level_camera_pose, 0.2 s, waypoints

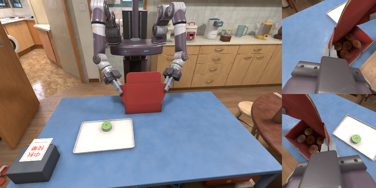R -104 424 667, 57 64 -52, -62 -9 -78, 7. L 146 422 696, -45 63 -63, -76 10 64, 7. Base. Camera 566, 1 55 83, 100 -1 0
R474606417557564448438491422007 L536605424455563437424510564007 B500500500

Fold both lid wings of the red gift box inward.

R475607418549561438426491433004 L535606425465560428414510550004
